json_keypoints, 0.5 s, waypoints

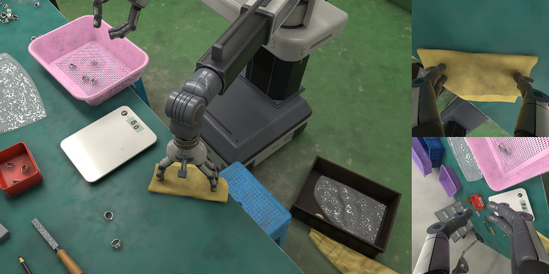R 639 75 1024, 71 -14 -69, -61 37 -70, 25, tips 0 -21 145, 12 20 146, -12 20 146. L 665 426 776, 10 10 -99, 68 -73 -1, 121, tips 0 70 145, 12 -68 147, -12 -69 146. Camera 906 789 1561, -37 -45 -81, -78 63 1
{"right": {"points": [553.9, 91.8, 1106.8, 652.4, 66.9, 1039.1, 625.1, 83.3, 1008.0], "thumb": [0.0, -21.5, 145.4], "index": [11.5, 20.3, 146.5], "middle": [-11.5, 20.0, 146.4]}, "left": {"points": [653.7, 414.1, 894.6, 713.4, 374.4, 775.3, 617.5, 478.1, 776.4], "thumb": [0.0, 69.6, 145.4], "index": [11.5, -68.1, 146.7], "middle": [-11.5, -69.3, 145.9]}}

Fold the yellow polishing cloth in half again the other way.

{"right": {"points": [554.2, 92.0, 1106.6, 652.7, 67.0, 1039.0, 625.4, 83.4, 1007.8], "thumb": [0.0, -21.9, 145.4], "index": [11.5, 20.8, 146.9], "middle": [-11.5, 19.9, 146.4]}, "left": {"points": [679.0, 430.1, 890.4, 749.4, 423.8, 771.5, 619.6, 469.6, 771.9], "thumb": [0.0, 67.9, 146.0], "index": [11.5, -68.6, 147.1], "middle": [-11.5, -66.7, 148.0]}}
